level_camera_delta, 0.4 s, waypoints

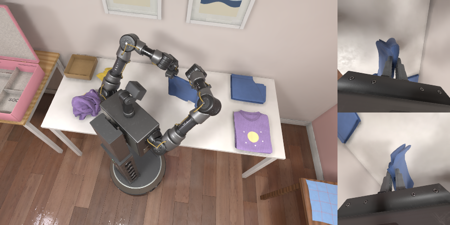R 251 1222 882, 12 97 22, -46 25 -85, 10. L 77 1222 977, 12 97 23, 45 -26 85, 10. Base. Camera 2344, 3 88 48, 100 -4 0

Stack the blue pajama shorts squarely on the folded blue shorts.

R500500500500500500496 L500500500500500500495
